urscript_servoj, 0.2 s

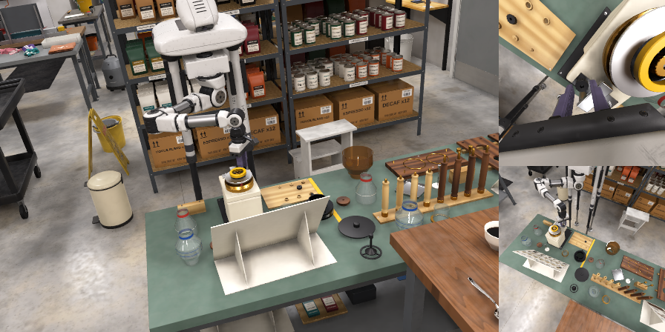R joints 57 91 -87 125 -87 92 -164, 629 38 211, -1 0 -100, 80 -61 -1, 30. Torso joints 690. Base. Camera 2274 -204 1117, -87 14 -48, 22 97 -12
servoj([0.9981, 1.5910, -1.5125, 2.1878, -1.5119, 1.6094, -2.8697])
rq_move(185)
set_torso([0.690])
set_base([0.000, 0.000, 0.0000])

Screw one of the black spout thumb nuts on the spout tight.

servoj([0.9973, 1.5915, -1.5132, 2.1876, -1.5122, 1.6097, -2.8665])
rq_move(255)
